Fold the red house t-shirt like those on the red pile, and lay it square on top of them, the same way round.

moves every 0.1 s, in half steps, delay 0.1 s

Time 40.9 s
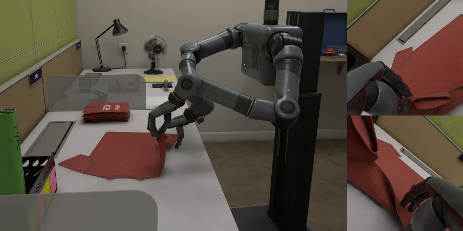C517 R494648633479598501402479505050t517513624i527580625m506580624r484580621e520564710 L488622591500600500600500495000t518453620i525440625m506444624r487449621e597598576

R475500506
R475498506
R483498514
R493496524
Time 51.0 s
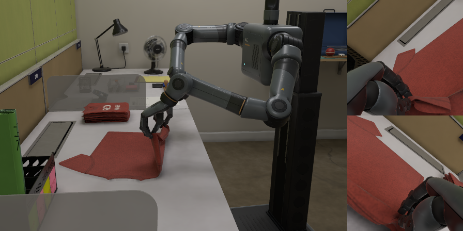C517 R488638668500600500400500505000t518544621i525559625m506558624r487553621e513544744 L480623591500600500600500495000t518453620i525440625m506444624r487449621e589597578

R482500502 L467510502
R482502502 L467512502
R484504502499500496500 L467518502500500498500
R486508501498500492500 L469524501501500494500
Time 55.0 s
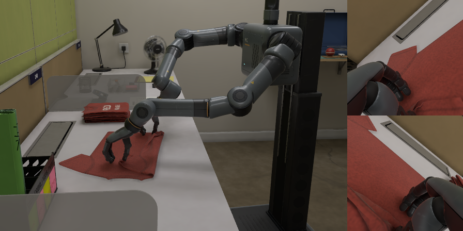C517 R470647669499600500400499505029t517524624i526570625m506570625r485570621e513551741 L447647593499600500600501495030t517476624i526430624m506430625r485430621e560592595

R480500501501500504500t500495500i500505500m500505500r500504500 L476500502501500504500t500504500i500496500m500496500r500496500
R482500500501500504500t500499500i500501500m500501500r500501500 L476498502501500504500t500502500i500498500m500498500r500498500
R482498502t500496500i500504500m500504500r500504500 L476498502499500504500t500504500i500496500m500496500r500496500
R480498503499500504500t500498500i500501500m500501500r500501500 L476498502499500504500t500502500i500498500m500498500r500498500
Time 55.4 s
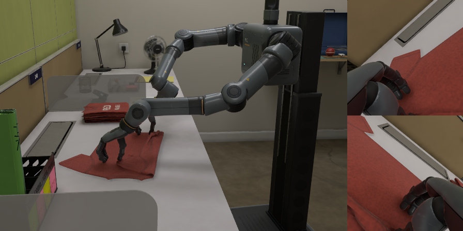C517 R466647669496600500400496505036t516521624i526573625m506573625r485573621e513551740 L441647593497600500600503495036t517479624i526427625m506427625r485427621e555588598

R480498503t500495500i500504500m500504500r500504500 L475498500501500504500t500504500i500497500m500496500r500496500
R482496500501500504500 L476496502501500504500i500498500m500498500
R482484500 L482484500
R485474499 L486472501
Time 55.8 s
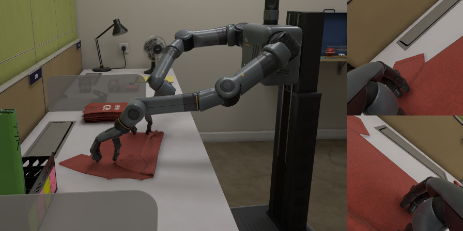C517 R461647669493600500400493505043t516517624i526576625m506576625r485576621e513551740 L436647593494600501600506495043t517483624i526424625m506423625r485423621e549584603

R488468501 L488466501
R488468501 L488470501
R492480500 L492482500
hold
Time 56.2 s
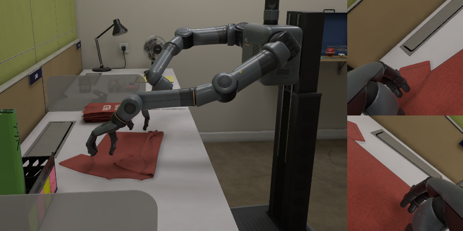C517 R458640669493600500400493505045t516516624i526577625m506577625r485577621e513548741 L433640594493600500600507495044t516484624i526423625m506423625r485422621e547580604

hold
L500498500
hold
L500496500
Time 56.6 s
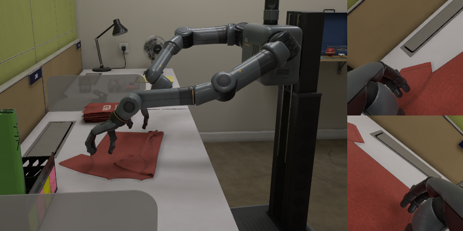C517 R458640669493600500400493505045t516516624i526577625m506577625r485577621e513548741 L432640594494600501600506495044t516484624i526423625m506423625r485422621e546580604

R502500500
hold
hold
hold
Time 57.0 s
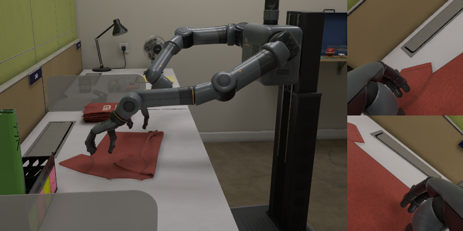C517 R458640669493600500400493505045t516516624i526577625m506577625r485577621e513548741 L432639594493600500600507495044t516484624i526423625m506423625r485422621e546580604

R515494492499500504500
R529490485500500508500
R535488481500500510500
R534486480500500510500
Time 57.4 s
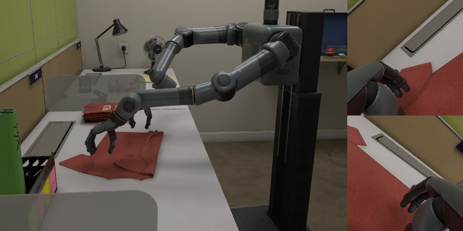C517 R462638667489599500401489505045t516516624i526577625m506577625r485577621e513547740 L432639594494600500600506495044t516484624i526423625m506423625r485422621e546580604

R535488481502500508500
R535492481502500508500
R528502481
R522512480
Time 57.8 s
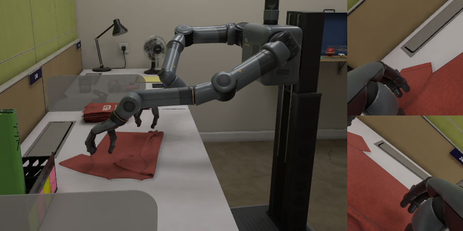C517 R469636663483598501402483505045t516516624i526577625m506577625r485577621e512545737 L432639594494600500600506495044t516484624i526423625m506423625r485422621e546580604

R519518483
R517520484
R508520490
R497518497
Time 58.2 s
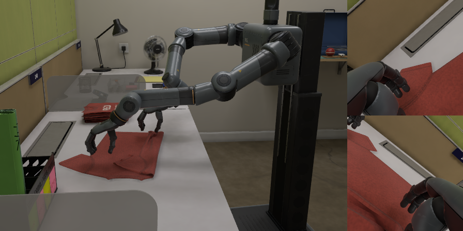C517 R473640659483598501402483505045t516516624i526577625m506577625r485577621e513548733 L432639594494600500600507495044t516484624i526423625m506423625r485422621e546580604

R492518502
R490516502
R486512501
R480508501
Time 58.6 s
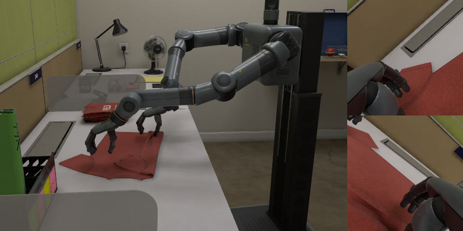C517 R471644659483598501402483505045t516516624i526577625m506577625r485577621e513551732 L432639594494600500600507495044t516484624i526423625m506423625r485422621e546580604

R478504501
R478504501
R478504501
R478504501
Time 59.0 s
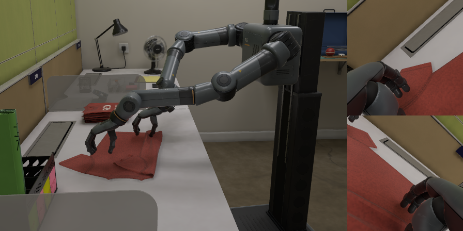C517 R466645660483599501402483505045t516516624i526577625m506577625r485577621e513552731 L432639594493600500600507495044t516484624i526423625m506423625r485422621e546580604

R480506503
R484508502
R485508499
R485508499
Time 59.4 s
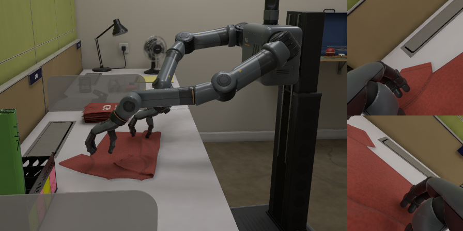C517 R462647660483599501402483505045t516516624i526577625m506577625r485577621e513553730 L432639594493600500600507495044t516484624i526423625m506423625r485422621e546580604

R484506502
R482504502
R482502502t501501500
R482500502
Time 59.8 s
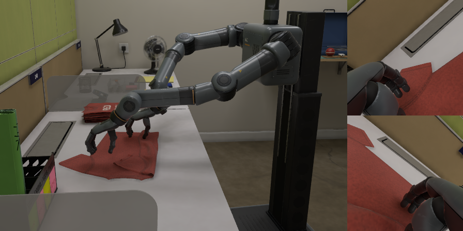C517 R458648660483599501402483505046t516515624i526577625m506577625r485577621e513555729 L432639594493600500600507495044t516484624i526423625m506423625r485422621e546580604

R486490503
R493478504
R495470505
R499468506 L502496501t500502500i500498500m500498500r500499500
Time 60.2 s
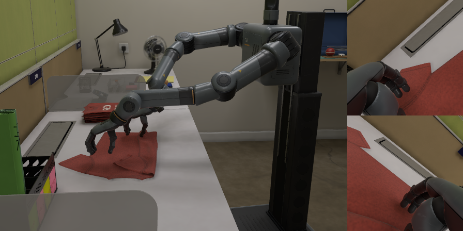C517 R456645661483599501402483505045t517516624i526577625m506577625r485577621e513553730 L432640594494600501600506495044t516484624i526423625m506423625r485422621e546580604

R504464509 L505486503500500498500
R511462512 L509476504499500496500i500498500m500498500r500498500
R513460513e498478527 L510468506499500496500t500502500i500498500m500498500
R515458513 L509468504499500496500t500502500i500498500m500498500r500498500
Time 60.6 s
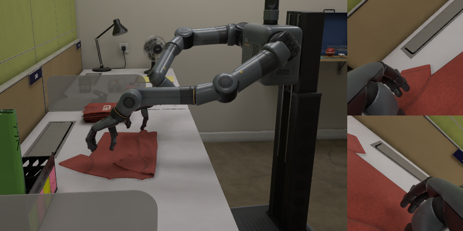C517 R457637663483598501402482505045t517516624i526577625m506577625r485577621e513548734 L433636594495600500600505495048t516485624i526421625m506421625r485421621e548581602

R516460515 L510468506501500496500t500503500i500498500m500498500r500498500
R513460513 L510470506501500494500i500498500m500498500r500498500
R513460513 L509468504t500503500i500498500m500498500r500497500
R513464513 L509470504499500496500i500498500
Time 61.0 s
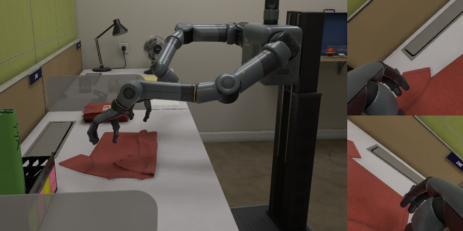C517 R460628666482598501402482505045t517516624i526577625m506577625r485577621e513542740 L435629595499600500600501495053t516488624i527419625m506418625r484419621e549581599

R508478508 L507482504
hold
R500500500
hold
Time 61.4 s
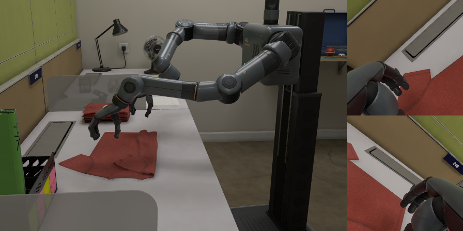C517 R462624667483598501402482505045t517516624i526577625m506577625r485577621e513539743 L437626596500600500600500495056t516490624i527417625m506417625r484417621e550581598

hold
hold
R508512498498500492500
R516526498498500484500
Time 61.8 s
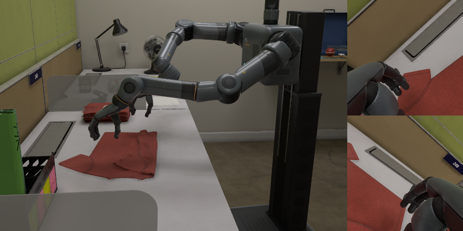C517 R462624667483599501402483505045t517516624i526577625m506577625r485577621e513539743 L437626596500600500600500495056t516490624i527417625m506417625r484417621e550581598

R520532497499500480500
R522530497499500480500
R522530497499500480500
R522530497499500480500
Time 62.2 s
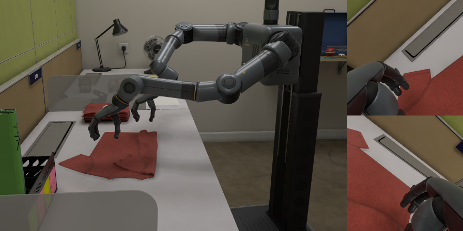C517 R467631667498600500400498505045t517516624i526577625m506577625r485577621e513542743 L437626596500600500600500495056t516490624i527417625m506417625r484417621e550581598

R521530495499500480500
R522532497499500480500
R520532497497500480500
R518530498498500482500
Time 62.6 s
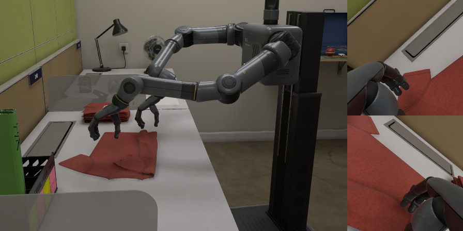C517 R472638666514599499401514505045t517516624i526577625m506577625r485577621e513547742 L437626596500600500600500495056t516490624i527417625m506417625r484417621e550581598

R514524499500500490500
R508518500
R502516500
R500516500500500500500
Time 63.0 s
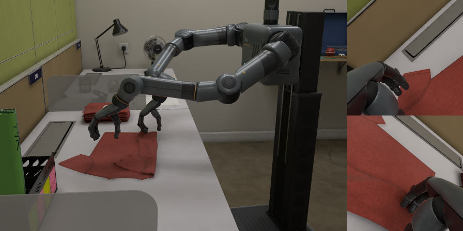C517 R475643665520598499402520505045t517516624i526577625m506577625r485577621e513551742 L437626596500600500600500495056t516490624i527417625m506417625r484417621e550581598

R502516501
R504514501
R508510500
R512504499
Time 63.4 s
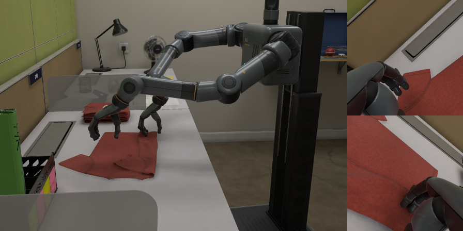C517 R475646665520598499402520505045t517516624i526577625m506577625r485577621e513552741 L437626596500600500600500495056t516490624i527417625m506417625r484417621e550581598

R514500499
R515498501
R513498501
R514500499
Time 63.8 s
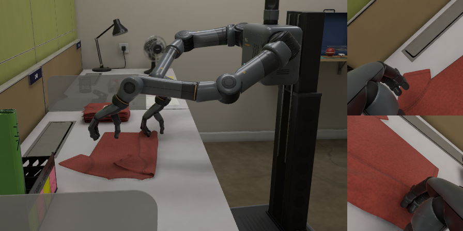C517 R478646665520598499402520505045t517516624i526577625m506577625r485577621e513552741 L437626596500600500600500495056t516490624i527417625m506417625r484417621e550581598

R514500499
R514500499
R514500499
R512500499
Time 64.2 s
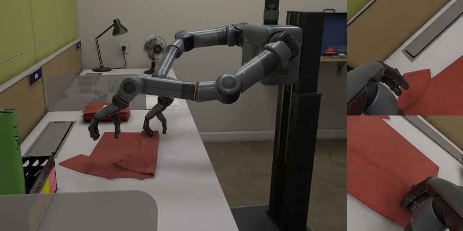C517 R481646665520598499402520505045t517516624i526577625m506577625r485577621e513552742 L437626596500600500600500495056t516490624i527417625m506417625r484417621e550581598

R508498500
hold
R500500500
hold
hold
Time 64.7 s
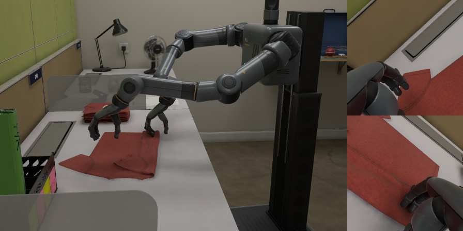C517 R483646665520598499402520505045t517516624i526577625m506577625r485577621e513552742 L437626596500600500600500495056t516490624i527417625m506417625r484417621e550581598

R508500500
R514500499
R514498499
R515498501
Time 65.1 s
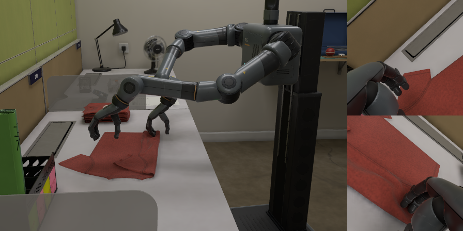C517 R485646665520598499402520505045t517516624i526577625m506577625r485577621e513552742 L437626596500600500600500495056t516490624i527417625m506417625r484417621e550581598

R515500501
R514498499
R510486500
R504474499
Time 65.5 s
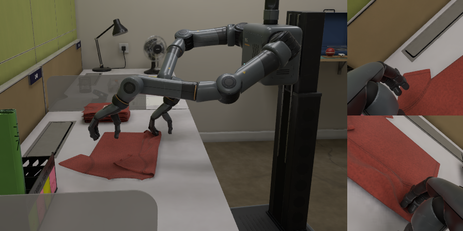C517 R488646665520598499402520505045t517516624i526577625m506577625r485577621e513551742 L437626596500600500600500495056t516490624i527417625m506417625r484417621e550581598

R502470500
R498470500t500499500i500501500m500501500r500501500
R482474504501500504500
R465476506500500508500t500498500i500502500m500502500r500502500
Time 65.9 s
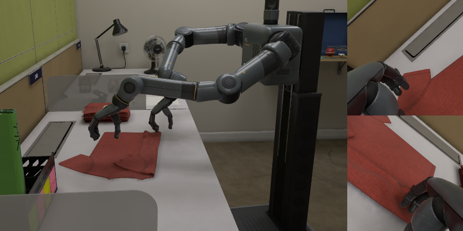C517 R487639665520598499402520505045t517516624i526578625m506578625r485578621e513548744 L437626596500600500600500495056t516490624i527417625m506417625r484417621e550581598

R457480508500500510500r500502500
R455480511500500510500t500498500i500502500m500502500r500502500
R455480511501500512500t500498500i500502500m500502500r500502500
R455478509501500512500t500498500i500502500m500502500r500502500
